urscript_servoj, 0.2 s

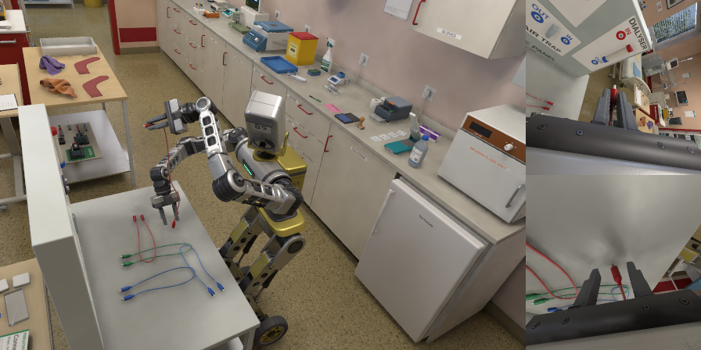R joints 54 44 -62 105 -92 78 132, 408 -97 35, -9 48 -87, -98 -18 0, 44. L joints 119 9 -63 89 -116 84 107, 464 -90 515, 80 -42 -42, 0 -71 71, 12. Torso joints 356. Base. Camera 683 1064 1168, -42 -69 -59, -89 44 11
servoj([0.9464, 0.7669, -1.0742, 1.8332, -1.6073, 1.3574, 2.3049]) # right
rq_move(153) # right
servoj([2.0778, 0.1484, -1.1082, 1.5592, -2.0170, 1.4665, 1.8715]) # left
rq_move(227) # left
set_torso([0.356])
set_base([0.000, 0.000, 0.0000])

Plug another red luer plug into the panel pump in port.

servoj([0.9433, 0.7375, -1.0894, 1.8394, -1.6342, 1.3465, 2.3374]) # right
rq_move(171) # right
rq_move(255) # left
set_base([0.000, 0.000, -0.0002])
